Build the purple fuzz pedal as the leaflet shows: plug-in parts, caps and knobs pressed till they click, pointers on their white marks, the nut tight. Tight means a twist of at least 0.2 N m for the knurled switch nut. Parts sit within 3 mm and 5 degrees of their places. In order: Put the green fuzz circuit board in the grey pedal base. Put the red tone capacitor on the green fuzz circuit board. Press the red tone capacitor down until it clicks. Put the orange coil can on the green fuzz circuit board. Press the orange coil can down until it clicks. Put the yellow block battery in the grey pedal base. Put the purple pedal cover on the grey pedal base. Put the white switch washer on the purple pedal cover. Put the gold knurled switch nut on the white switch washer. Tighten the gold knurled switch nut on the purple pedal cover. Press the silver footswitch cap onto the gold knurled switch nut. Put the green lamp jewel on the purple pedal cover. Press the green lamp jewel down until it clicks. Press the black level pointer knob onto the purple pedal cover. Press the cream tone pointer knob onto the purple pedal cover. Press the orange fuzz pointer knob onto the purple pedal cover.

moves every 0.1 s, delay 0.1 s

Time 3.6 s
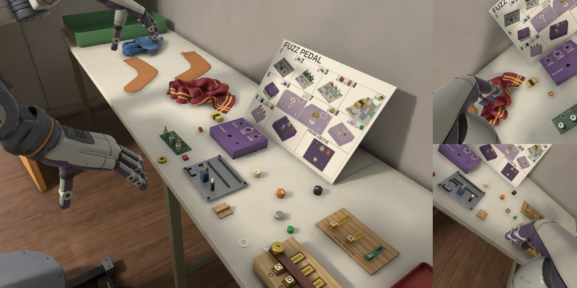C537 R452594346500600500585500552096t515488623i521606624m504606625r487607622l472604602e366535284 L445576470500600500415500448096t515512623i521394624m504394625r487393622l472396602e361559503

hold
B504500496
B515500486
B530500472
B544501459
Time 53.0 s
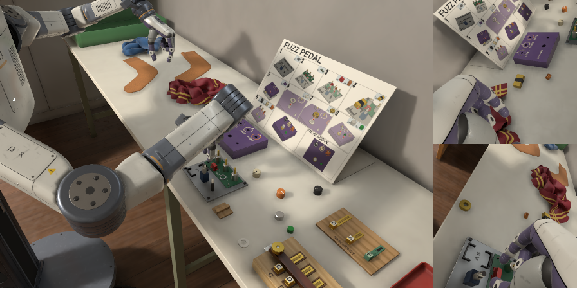C537 R493630412501600499469501595010t515529624i515565626m506544574r490540566l479539560e446594331 L456609518496597476402500518021t515479625i515431626m506456575r490459567l479461560e364593563

R487473437500520501500 L524522473492487501500t500495500i500501500r501500500l500500499
R486474436500519501500 L523522472492488500500t500491498i500507498r500500499l500500499
R487473437500519500500 L523521472492488500500t500498500i499496501m500500501r500500501l500500501
R487473436500520500500 L523522472492488500500
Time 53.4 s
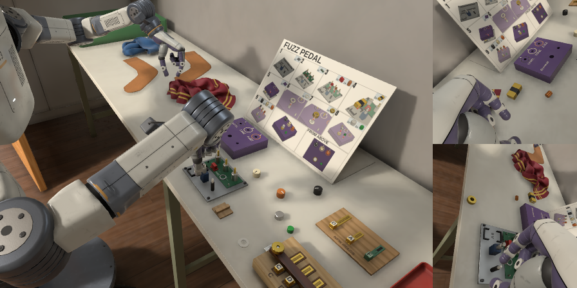C537 R488619387500600500497500600011t515529624i515565626m506544574r490540566l479539560e429586309 L466618507500593464400500501010t515472624i515437625m506456574r490459566l479461559e372602559

R486473437500520501500 L524522473492487499500
R486474437500520501500 L523523473492487498500i500498500
R487473436500520500500 L523524472492488498500
R487474437500519500500 L522524473493489498500
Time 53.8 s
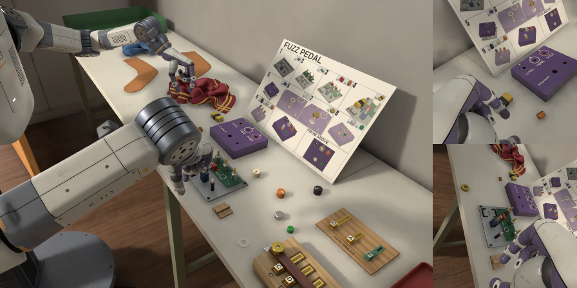C537 R483609364500600500522500598011t515529624i515565626m506544574r490540566l479539560e414578297 L475626496507589455401500485014t515474624i515433626m506456575r490459566l478461560e378609553

R487473437500519500500 L521527474493489498500
R487474437500519501500 L519531477494489498500
R487474439500519501500e456478492 L516535480494490498500
R488478447500517500500 L511536487496493498500
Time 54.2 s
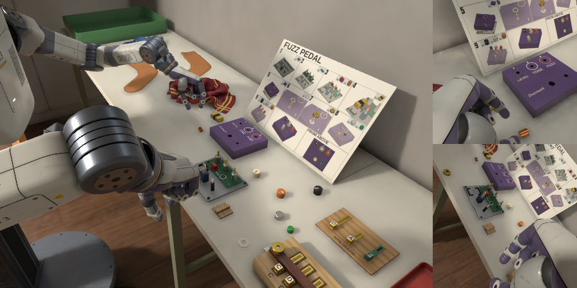C537 R477598338500600500547500588011t515529624i515565626m506544574r490540566l479539560e393565290 L484636486516584448405500470014t515474624i515433626m506456575r490459566l478461560e383619544

R491482458500513500500 L506535493
R495490475499508500500 L502530497e496510495
R499496491 L501522499
L501512501
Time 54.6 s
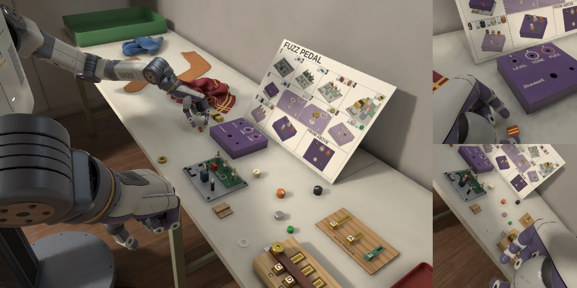C537 R473591321500600500564500577011t515529624i515565626m506544574r490540566l479539560e382560289 L487651481521582447407500464014t515474624i515433626m506456575r490459566l478461560e382626539

L500504500
hold
hold
Lt499501500
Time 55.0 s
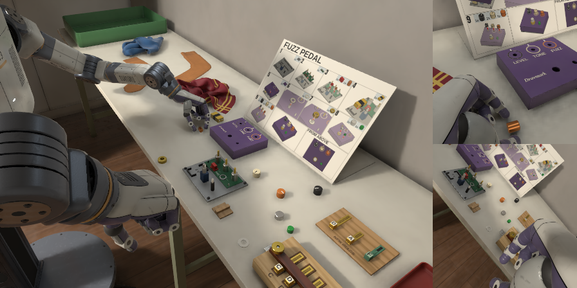C537 R474591321500600500563500577011t515529624i515565626m506544574r490540566l479539560e382560289 L487653482521582447407500464014t516473624i515432626m506456575r490459566l478461560e381626539

L501501499t499496500i500505500
L502500498500501500500
L503500497i500506500
L502500498t499496500i500506500
R500500500 Lt500496500i501506500
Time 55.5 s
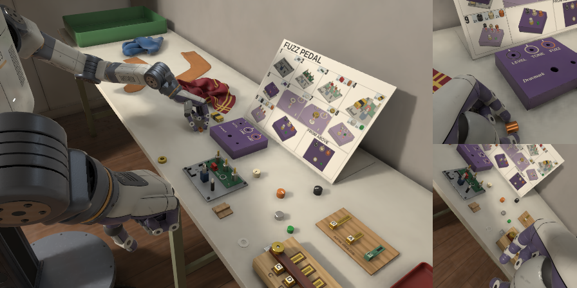C537 R474591321500600500563500577011t515529624i515565626m506544574r490540566l479539560e382560289 L488653481520582446406500465008t515470624i515438626m506456575r490459566l478461560e382626538

Lt500496500i501506500
Lt500495500i501506500
Lt500497499i501505498m500500499r500500499l501500499
Lt500493497i501509496m500500497r500500498l501500498
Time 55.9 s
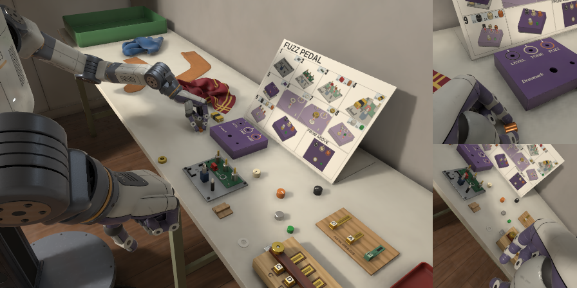C537 R473591321500600500563500577011t515529624i515565626m506544574r490540566l479539560e382560289 L488652481520582446406500465003t515467625i516442627m506456575r490459566l478461560e382626538

Lt501488496i502512495r500500497l501500497
L500497499504502502500t501487496m500500497r500500497
L499490497511504504500m500500497r500500497l501500497
L498486493522508507500m500500497r500500497
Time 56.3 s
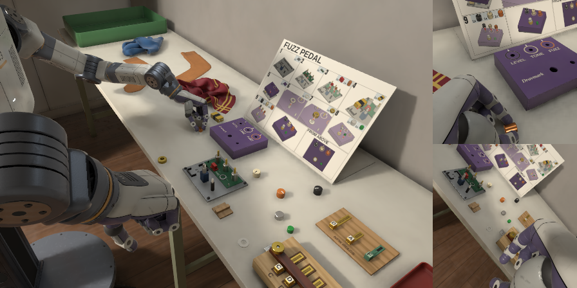C537 R473591321500600500563500577011t515529624i515565626m506544574r490540566l479539560e382560289 L487652481518584449406500467002t515467624i516444625m506456571r490459563l479461557e385625538

L496488489534512509500t501489497i501510496m500500497r500500497l500500498
L494493486542515510500t501488497i501512496m500500497r500500497l500500498
L493497486547516509500m500500497l500500498e548474478
L492500486549517507500t502488496i502511496m500500497r500499497l500499498e545475474
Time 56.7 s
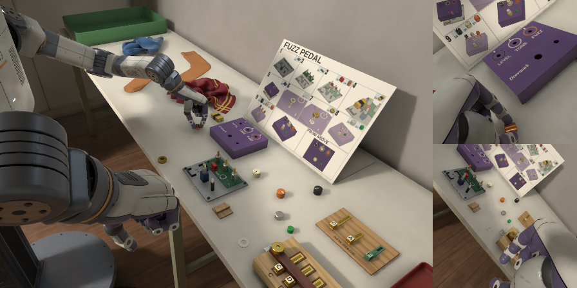C537 R474591321500600500563500577011t515529624i515565626m506544574r490540566l479539560e382560289 L485649478502600493401501483002t515467624i516444626m506456567r490460559l479461554e402616533

L491501486549517504500m500500497l500499498e539479471
L491503486547516501500
L491505488543515498500m500499498r500499499l500499499
L492509491534512497500
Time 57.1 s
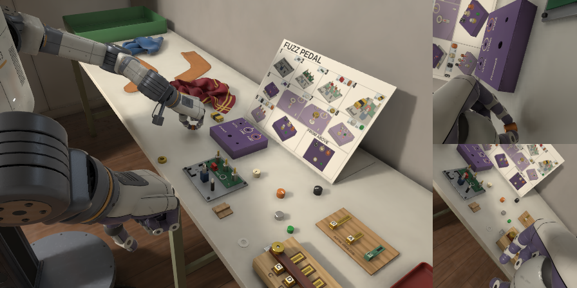C537 R474591321500600500563500577011t515529624i515565626m506544574r490540566l479539560e382560289 L481649475504583556400500506002t515466624i516444625m506456564r490459557l479460552e415609521

L494512494523508498500t501490497i501510497r499499499l500499499
L497512497512504499500t501491497i501508497m500500499r499499499
L499507499505502499500t501495499i501505499
Li501505498m500501501r500500501l501500501
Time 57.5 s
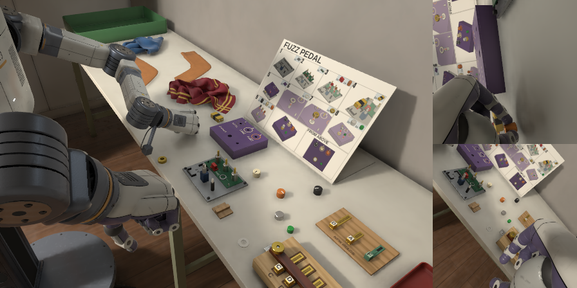C537 R474591321500600500563500577011t515529624i515565626m506544574r490540566l479539560e382560289 L480652474513563576401500517003t515467624i516443626m506455563r490458556l478459551e417610517

Lm500501503r500500502l501501502
hold
Lt500496499i500504499m500500501r500500501l500500501
Lt500499500i500501500m500500499r500500499l500499499
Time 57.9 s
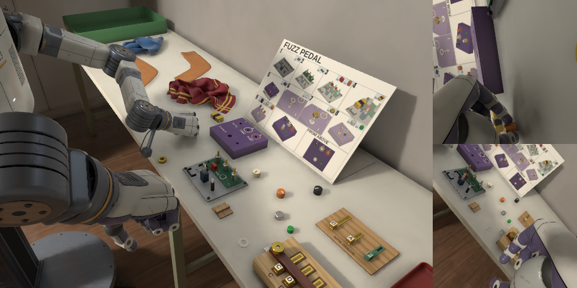C537 R474591321500600500563500577011t515529624i515565626m506544574r490540566l479539560e382560289 L480652474513563577401500517003t516467624i516443625m507456566r490458558l479459553e417610517

Lt500501500i500499500m500500498
Lt500503500i500497500
Lt500505500i499495500
Lt500508500i499490500m500499503r500502503l501502503
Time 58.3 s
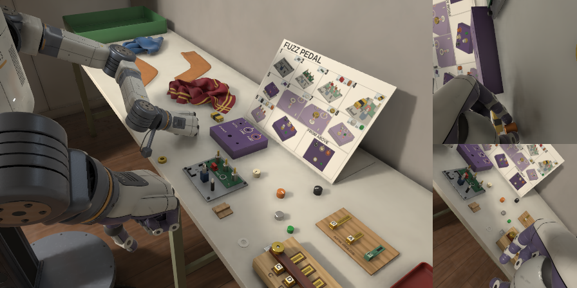C537 R474591321500600500563500577011t515529624i515565626m506544574r490540566l479539560e382560289 L480652474513563577401500517006t515469625i516441626m507456564r490458557l478458552e417610517

Lt500504500i499492500m500501504r500503504l500501503
Li500496500m500503505r500501506l501503504
Lm500501506r500500504l500501505
Lr500499503
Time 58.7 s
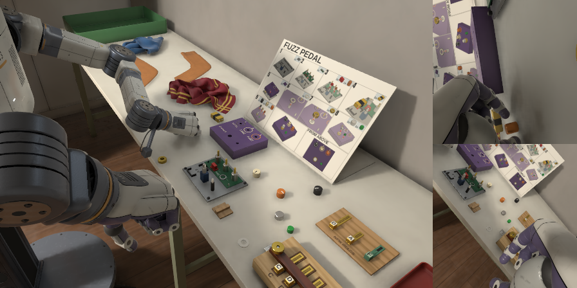C537 R474591321500600500563500577011t515529624i515565626m506544574r490540566l479539560e382560289 L480652474513563577401500517014t515474625i515432626m507458569r490460562l479461556e417610517

L500499500498500501500m500499504r500500502
L500498502487504503500r500500502e492496519
L500496505475508506500m499499502l501500501
L500495508466511508500r500500501
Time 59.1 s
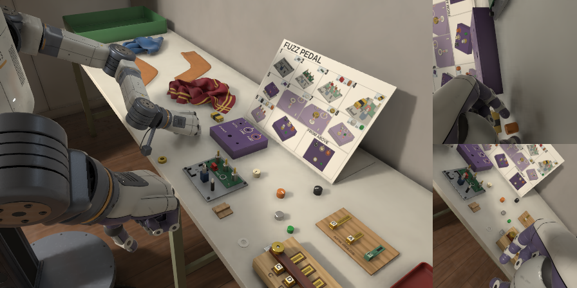C537 R474591321500600500563500577011t515529624i515565626m506544574r490540566l479539560e382560289 L480652474514571569402499521015t515474625i515432626m507457573r490460565l478461559e413609524

L501495508464511510500
L501495507469510509500
L502496504477507507500
L501498502487504504500
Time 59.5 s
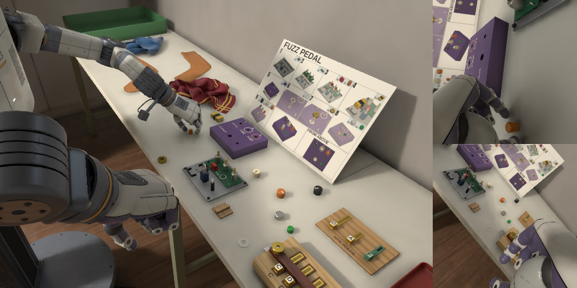C537 R473591321500600500563500577011t515529624i515565626m506544574r490540566l479539560e382560289 L480651475510595530406499535015t515474625i515432626m506456574r490460566l479461560e403608538

hold
hold
hold
L499501499t500494500i500506500e500497502
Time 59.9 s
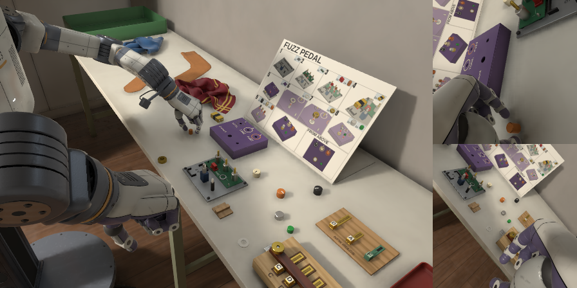C537 R474591321500600500563500577011t515529624i515565626m506544574r490540566l479539560e382560289 L480651475509597522407500537015t515474625i515432626m506456574r490460566l479461560e402607539

L498501499500501500500
Li500507500
Lt499495500i500507500
Lt500496500i501507500
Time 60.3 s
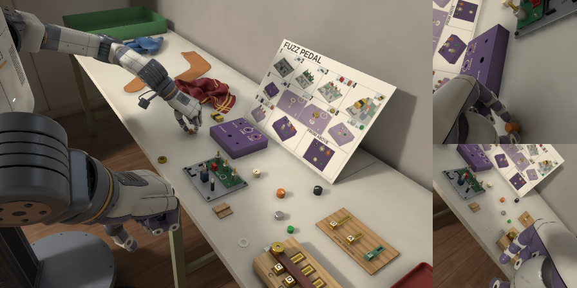C537 R474591321500600500563500577011t515529624i515565626m506544574r490540566l479539560e382560289 L479651475509597522407500538005t515468625i516440626m506456574r490460566l479461560e402607540

Lt500495500i501507500
Lt501496499i501506498
Lt501491497i501510496m501500497r500500498l500500498
Lt501487495i502513494r500500497
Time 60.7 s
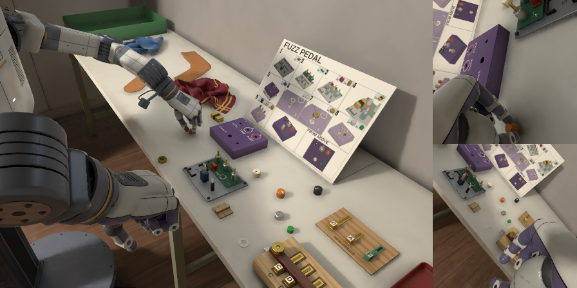C537 R474591321500600500563500577011t515529624i515565626m506544574r490540566l479539560e382560289 L479651475509597522407500538003t515468625i516443626m506456574r490460565l479461559e402607540

L500498500i502512495m500500497r500500497l501500497
L500488498t501485495i502514495m500500497r500500497
L502476494500501500500m500500497r500500497l501499497
L509468480500506500500t502486496m500500497r500500497
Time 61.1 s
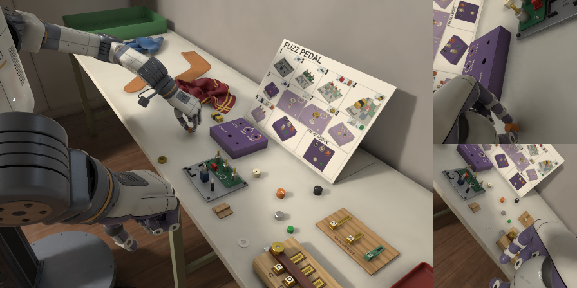C537 R474591321500600500563500577011t515529624i515565626m506544574r490540566l479539560e382560289 L480647474509597522407500538002t515466624i516443626m506456569r490460561l479461556e403605539

L516469464500512500500
L522476449500516500500m500500497r500499497l500500498
L525485442500518500500
L526492439500519500500e533490457
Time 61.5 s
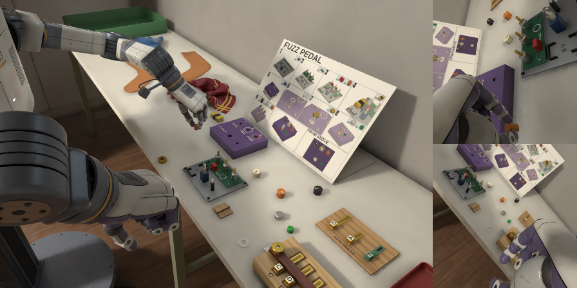C537 R474591321500600500563500577011t515529624i515565626m506544574r490540566l479539560e382560289 L488637456513597520417500555002t515466624i516443626m506456566r490459558l479460553e415601528

L526494439500519499500m500500497r500499498l500499498
L526496439500519499500
L526499440500519499500
L525507444499517499500m500499499r499499499l500499499
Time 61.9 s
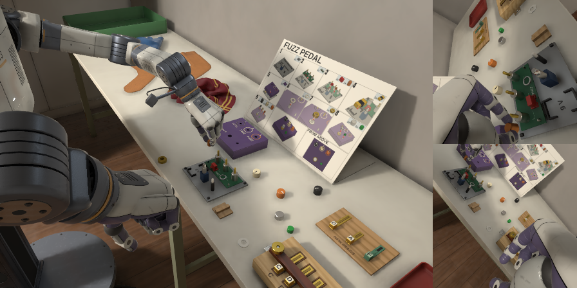C537 R474591321500600500563500577011t515529624i515565626m506544574r490540566l479539560e382560289 L498635432518597516434499575002t515466624i516443626m507456564r490458556l479459551e426597508

L522516450499515500500
L514524468500510500500e506499468
L507526484500505499500e503498485
L502519497e501500497
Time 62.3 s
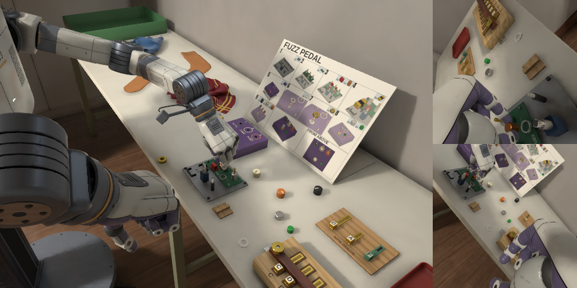C537 R474591321500600500563500577011t515529624i515565626m506544574r490540566l479539560e382560289 L505643417520597514447499585003t515466624i516443626m507455563r490458556l478458551e430596493

L500508501e499501502
hold
hold
hold
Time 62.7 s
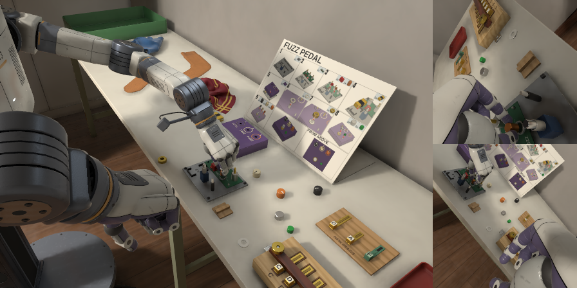C537 R474591321500600500563500577011t515529624i515565626m506544574r490540566l479539560e382560289 L505645417520597513447500585003t515466624i516443626m507455563r490458556l478458551e430596494

L501501500499500500500
L501501499499500501500e501497499
L501502499e502494499
L500502499e502493500
L500505500e500498501
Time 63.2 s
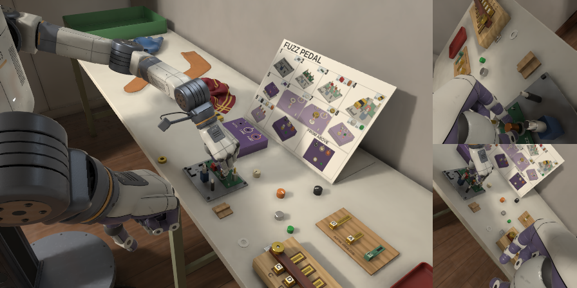C537 R474591321500600500563500577011t515529624i515565626m506544574r490540566l479539560e382560289 L505646416520597512447500585003t515466624i516443626m507455563r490458556l478458551e430595493

L500504500e500499500
L500505500
L500504500
L500504500
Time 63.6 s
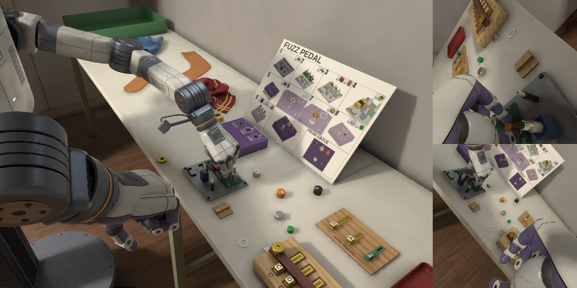C537 R474591321500600500563500577011t515529624i515565626m506544574r490540566l479539560e382560289 L505648416520597512447500584003t515466624i516443626m507455563r490458556l478458551e430595493

hold
hold
L500499500
L500496500
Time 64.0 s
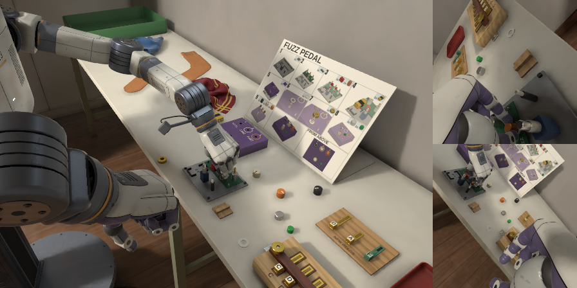C537 R473591321500600500563500577011t515529624i515565626m506544574r490540566l479539560e382560289 L505648416520597512447500584003t515466624i516443626m507455563r490458556l478458551e430595493

L500494500
L500493501e502492503
Le503491502
hold
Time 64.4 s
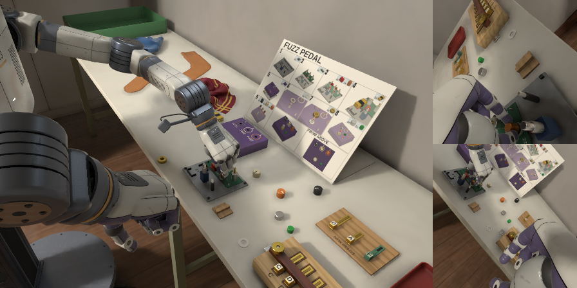C537 R473591321500600500563500577011t515529624i515565626m506544574r490540566l479539560e382560289 L505646416520597512447500585003t515466624i516443626m507455563r490458556l478458551e431592494

hold
hold
L500487499
L499474502499499501500
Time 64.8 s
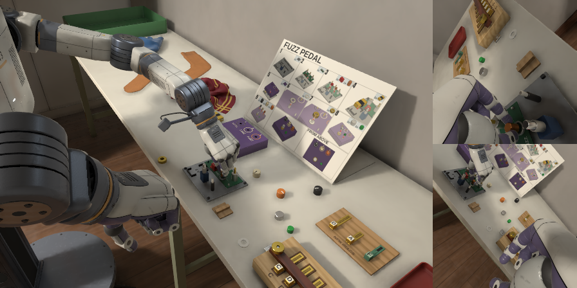C537 R474591321500600500563500577011t515529624i515565626m506544574r490540566l479539560e382560289 L505646416519597512446500584003t515466624i516443626m507455563r490458556l478458551e431592494

L495467517496494506500
L489473534492488511500t503486496r500499500
L485486549487482515500
L481501557484479517500e479510556
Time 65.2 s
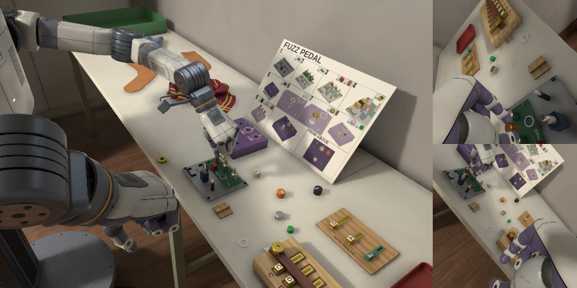C537 R474591321500600500563500577011t515529624i515565626m506544574r490540566l479539560e382560289 L502634425509599506437501578003t516466624i516443626m507455563r490457556l478458551e429589506

L479512561482478518500
L479515561481478516500
L478518560480478514500
L478518561479477513500
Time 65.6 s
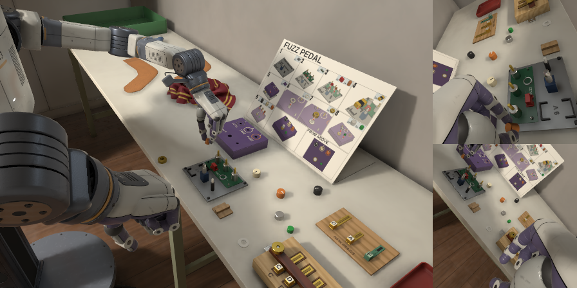C537 R474591321500600500563500577011t515529624i515565626m506544574r490540566l479539560e382560289 L493638448489597480416501555003t516466624i516443626m507455563r490457556l478458551e415598530

L478517559479478511500
L478517557479479509500e447517541
L481518548482483507500e452513532
L486517536486487504500e463511520
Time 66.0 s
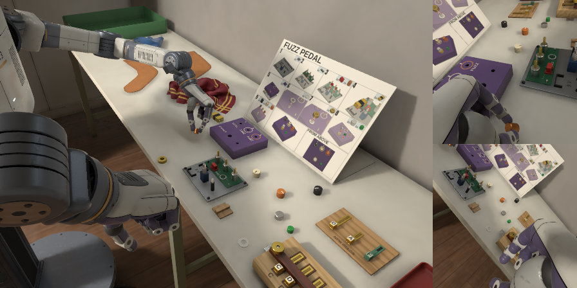C537 R474591321500600500563500577011t515529624i515565626m506544574r490540566l479539560e382560289 L484645470486585449404500527003t516466624i516443626m507455563r490457556l478458551e394605546

L492517520492493502500e478510509
L496517509496496501500e489508502
L499511501
L500505500
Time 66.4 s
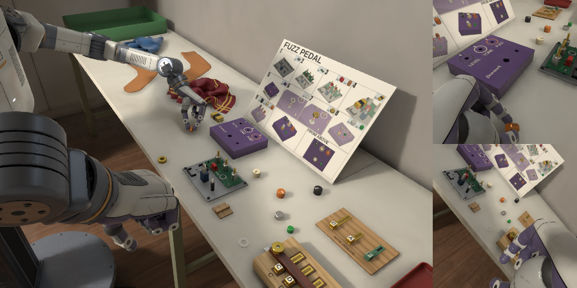C537 R474591321500600500563500577011t515529624i515565626m506544574r490540566l479539560e382560289 L481651478489578439401500517003t516466624i516443626m507455563r490457556l478458551e388608548

hold
hold
hold
Lt500493498i501507498
Lt501500500i500501500
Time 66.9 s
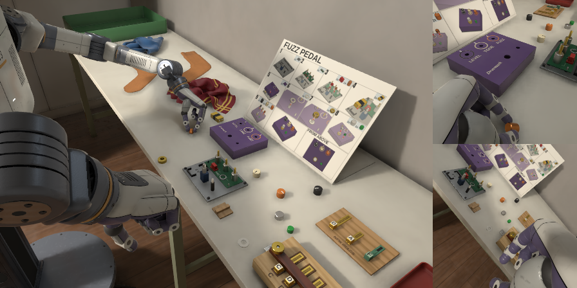C537 R474591321500600500563500577011t515529624i515565626m506544574r490540566l479539560e382560289 L481652478489579439401500517003t516466624i516443626m507455563r490457556l478458551e388608548

Lt500502500i500498500
Lt500504500i499496500
Lt499509500i499489499m500500502r500501502l500501501
Lm500502506r500503503l501502505
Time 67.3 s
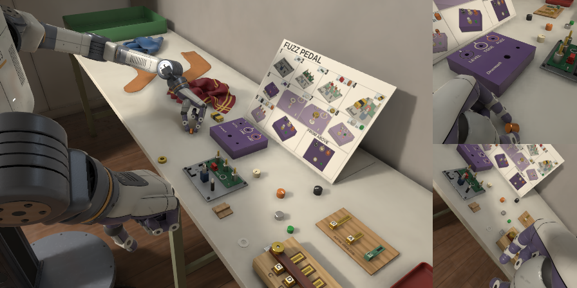C537 R474591321500600500563500577011t515529624i515565626m506544574r490540566l479539560e382560289 L481652477489579439401500517010t516471625i515438626m507455563r490457556l478458551e388608548

Lt500503500i500494500m500501504r500501505l500501504
Lt500499500i500499500m500501507r500501503l501502504
Lr500500502l501501504
Lm500500505r500500502l501501504
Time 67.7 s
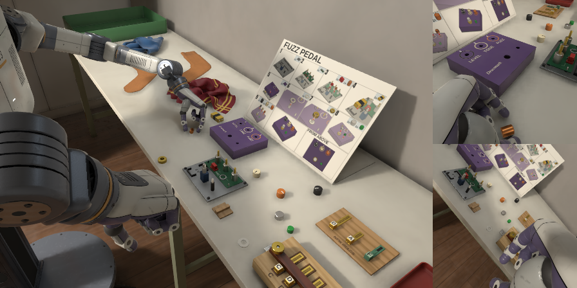C537 R474591321500600500563500577011t515529624i515565626m506544574r490540566l479539560e382560289 L481652477489579439401500517015t515474625i515432626m507457571r490459561l479461556e388608548

L500499499506500499500r500500502
L499499497517501497500r500500502
L499498494529501495500r500500502
L499498492537500494500m499500501r500500502
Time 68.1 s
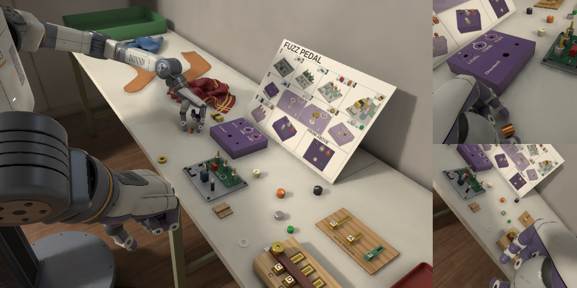C537 R474591321500600500563500577011t515529624i515565626m506544574r490540566l479539560e382560289 L480652477491587452402500518015t515474625i515432626m507456573r490459563l479461559e390606549

L499498492542500493500r500500502
L499500492544500492500m500500501
L499501492544500492500
L499502492544500492500
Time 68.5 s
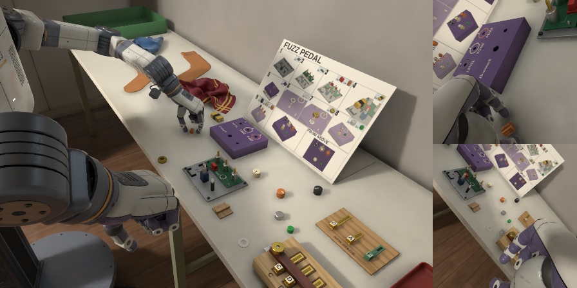C537 R474591321500600500563500577011t515529624i515565626m506544574r490540566l479539560e382560289 L480652476502599514402500518015t515474625i515432626m506456574r490459565l479461559e404601540

L499502493543500492500e539494460
L499503494538500493500
L499503495532500495500
L499504496524500497500
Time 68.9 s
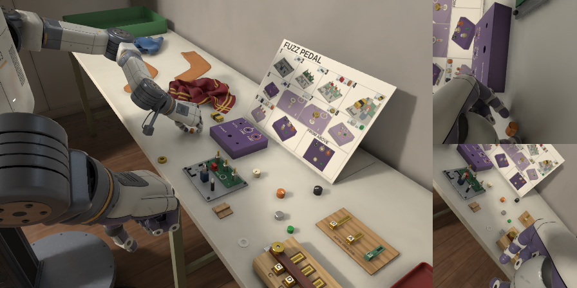C537 R474591321500600500563500577011t515529624i515565626m506544574r490540566l479539560e382560289 L480652476511581558402501517015t515474625i515432626m507456574r490459565l479461559e415599529

L499502498516500498500
hold
hold
hold
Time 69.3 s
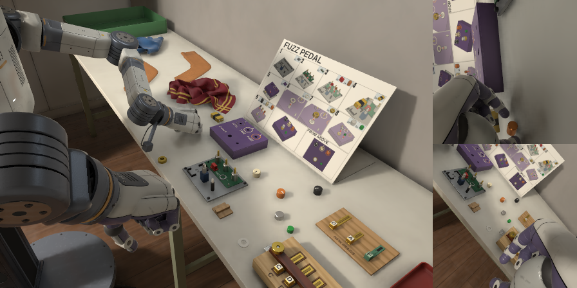C537 R474591321500600500563500577011t515529624i515565626m506544574r490540566l479539560e382560289 L480652476513568572402500517015t515474625i515432626m507456574r490459565l479461559e420600521

L500501500
hold
L500501500
L500502500
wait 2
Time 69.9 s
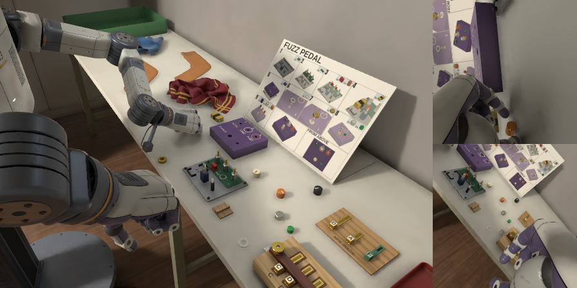C537 R474591321500600500563500577011t515529624i515565626m506544574r490540566l479539560e382560289 L480653475513569572402500517015t515474625i515432626m507456574r490459565l479461559e420600520

hold
L500499501501500500500t500494500i500506500
L499499501501499500500
Lt500494500i500506500
Lt500495500i501506500
Lt500495500i501506500
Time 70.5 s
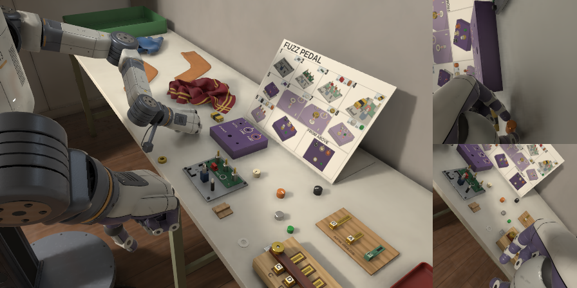C537 R474591321500600500563500577011t515529624i515565626m506544574r490540566l479539560e382560289 L480653476512568572401500517006t515468625i515438626m507456574r490459565l479461559e420600520

Lt500495500i501506500
Lt500496499i500504499
Lt501492497i501508497m500500498r500500499l500499499
Lt501487495i502513495m500500497r500500497l500500497
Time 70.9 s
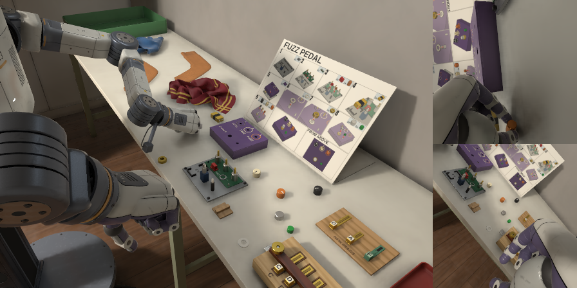C537 R474591321500600500563500577011t515529624i515565626m506544574r490540566l479539560e382560289 L480653476512568572401500517002t515466625i516441626m506456574r490459565l479461559e420600520

L500499501498500500500m500500497l501500497
L500492502489500502500t501486496i502513496m500500497r500500497l501499497
L501486504478500504500i502513495m500500497r500500497l501499498e486492528
L501486508463500506500m500500497l500500498e472494544
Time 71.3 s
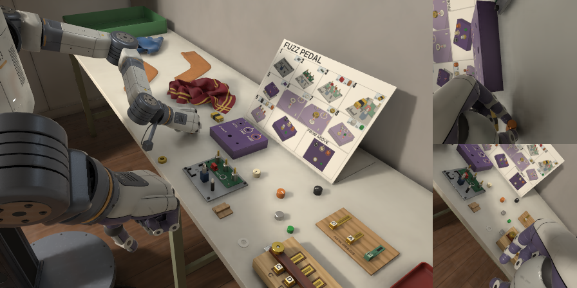C537 R474591321500600500563500577011t515529624i515565626m506544574r490540566l479539560e382560289 L480651476511575566401500517001t515465624i516442626m507456571r490459562l479460556e417599526

L501491510451500508500t501488496i502512496m500500497r500500497l500500498e459500552
L501496512444500510500t502487496i502513496m500500497l500500498e449507552
L501498512443500510500m500500497r500499497l500499498e448509543
L502500511445499509500m500500497l500499498
